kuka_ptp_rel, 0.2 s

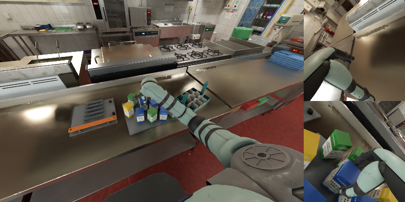R joints 43 27 -24 99 55 -112 78, 559 -168 104, 0 -1 -100, 100 -10 0, 53, tips 13 7 104, 18 72 105, 3 72 105. L joints 130 113 -113 111 -133 95 -148, 420 504 335, 0 0 -100, -77 -64 0, 81, tips 13 10 103, 18 -89 104, 3 -90 105. Torso joints 297. Base. Head -22 41. Camera 109 -30 568, 65 -28 -71, -37 -93 3

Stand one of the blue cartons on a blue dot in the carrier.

R: PTP_REL {A1 -0.26, A2 -0.05, A3 -0.27, A4 -0.19, A5 -0.53, A6 0.67, A7 -0.20}
R: GRIP(53.1)
